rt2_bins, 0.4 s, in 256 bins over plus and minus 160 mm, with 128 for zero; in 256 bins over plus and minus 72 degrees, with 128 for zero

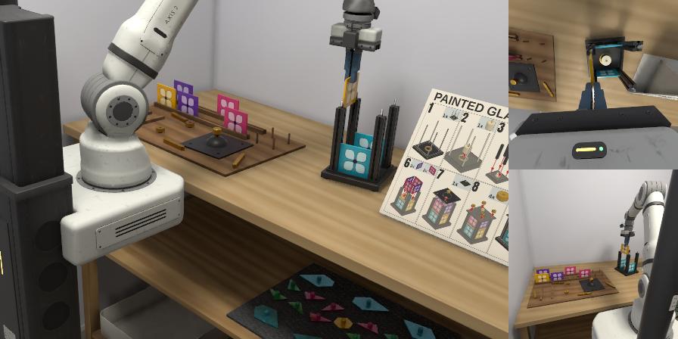R 601 -204 250, 0 0 -100, 23 -97 0, 3. Base. Camera -669 -1005 626, 70 60 -39, 67 -74 6

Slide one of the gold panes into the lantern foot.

0 128 128 91 128 128 128 255 128 128 128
